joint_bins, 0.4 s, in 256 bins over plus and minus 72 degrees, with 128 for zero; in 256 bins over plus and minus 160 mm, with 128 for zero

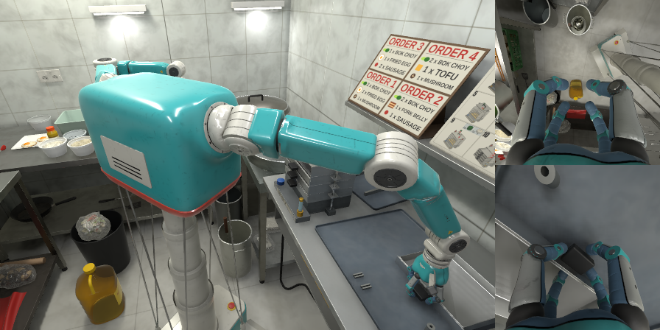R joints 39 86 -108 59 144 -37 -96, 228 -735 24, -2 0 -100, 65 76 -1, 43, tips 0 -29 124, 26 0 124, 0 27 123, -26 0 124. L joints 58 80 -54 126 -89 89 -17, 359 324 275, 0 0 -100, 24 -97 0, 40, tips 0 26 123, 26 0 123, 0 -27 123, -27 0 123. Torso joints 608. Base. Camera -446 -636 746, 69 51 -52, 58 -81 -2

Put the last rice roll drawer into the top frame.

128 128 128 128 128 128 128 67 128 134 125 119 128 124 128 120 124 137 128 124 128 128 128 128 128 128 128 80 128 128 128 128 128 128 128 128 128 128 128 128 128 128 128 128
